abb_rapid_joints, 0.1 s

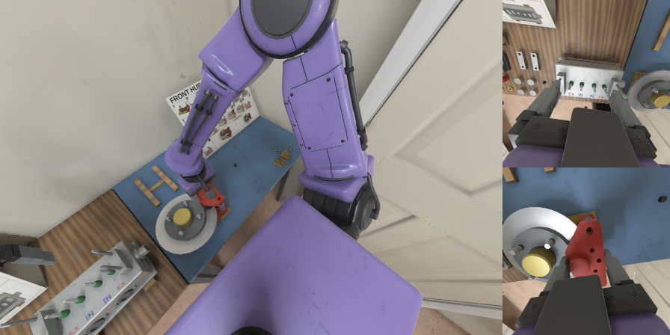R joints 149 5 25 125 -22 -38 53, 389 -119 131, 0 0 -100, 7 -100 0, 64. L joints 164 -7 -10 115 28 -60 0, 448 286 244, 0 0 -100, 0 -100 0, 94. Torso joints 756. Base. Head -46 56. Camera 100 -51 660, 39 -40 -83, -72 -70 0
T_ROB_R: MoveAbsJ [149.4,4.8,25.4,124.7,-21.5,-38.0,53.1], vmax, fine, tool0;
T_ROB_R: g_MoveTo 63.8;
T_ROB_L: MoveAbsJ [163.9,-6.9,-10.3,114.7,28.1,-59.8,0.2], vmax, fine, tool0;
T_ROB_L: g_MoveTo 94.0;
Set_torso [756.2];
Set_base [0.0,0.0,0.0];
Set_head [-45.8,56.2];

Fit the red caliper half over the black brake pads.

T_ROB_R: MoveAbsJ [148.6,4.2,25.0,124.6,-22.1,-36.7,53.0], vmax, fine, tool0;
T_ROB_R: g_MoveTo 53.5;
T_ROB_L: MoveAbsJ [163.9,-6.9,-10.3,114.7,28.1,-59.8,0.1], vmax, fine, tool0;
Set_head [-45.7,56.2];
